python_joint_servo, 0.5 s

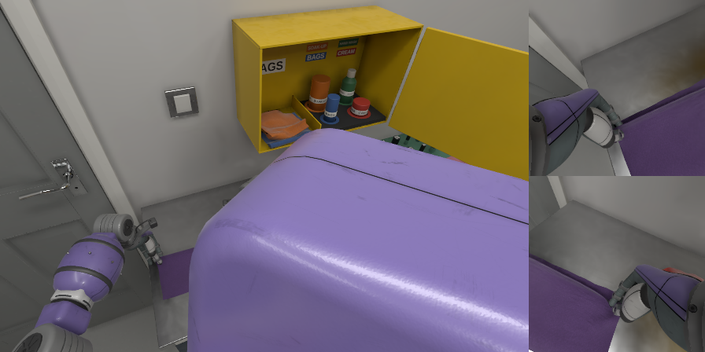R joints 88 22 -61 55 63 -74 33, 617 -122 29, -42 23 -88, 90 0 -44, 0, tips 11 45 122, 22 53 125, 4 60 127, -13 57 122. L joints 92 21 -66 50 68 -71 30, 626 127 30, -43 -22 -88, -90 0 44, 0, tips 15 -40 123, 21 -56 126, 4 -55 124, -13 -58 122. Torso joints 427. Base. Camera 109 11 824, 65 -29 -70, -39 -92 2
right.servo_j([1.542, 0.391, -1.063, 0.968, 1.106, -1.286, 0.580])
right.gripper.move(0.000)
right.move_thumb(0.011, 0.045, 0.122)
right.move_index(0.022, 0.053, 0.125)
right.move_middle(0.004, 0.060, 0.127)
right.move_ring(-0.013, 0.057, 0.122)
left.servo_j([1.602, 0.372, -1.154, 0.874, 1.193, -1.245, 0.532])
left.gripper.move(0.000)
left.move_thumb(0.015, -0.040, 0.123)
left.move_index(0.021, -0.056, 0.126)
left.move_middle(0.004, -0.055, 0.124)
left.move_ring(-0.013, -0.058, 0.122)
torso.move(0.427)
base.move(0.000, 0.000, 0.000)

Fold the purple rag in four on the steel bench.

right.servo_j([1.543, 0.391, -1.064, 0.968, 1.105, -1.287, 0.581])
right.gripper.move(0.025)
right.move_thumb(0.015, 0.026, 0.124)
right.move_index(0.021, 0.067, 0.125)
right.move_middle(0.004, 0.066, 0.125)
right.move_ring(-0.013, 0.067, 0.122)
left.servo_j([1.603, 0.373, -1.153, 0.874, 1.193, -1.246, 0.530])
left.gripper.move(0.025)
left.move_thumb(0.015, -0.027, 0.124)
left.move_index(0.021, -0.067, 0.125)
left.move_middle(0.004, -0.067, 0.125)
left.move_ring(-0.012, -0.067, 0.122)
